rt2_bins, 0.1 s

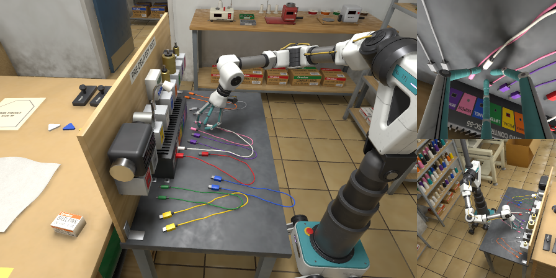R 619 -333 14, 39 -5 -92, 14 99 0, 27, tips 0 -22 199, 12 11 198, -18 10 200. Base. Camera 561 628 740, 3 -77 -64, -100 -4 1

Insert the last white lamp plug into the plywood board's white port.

0 124 128 128 128 128 128 208 128 128 128 129 128 128 128 128 128 128 128 128
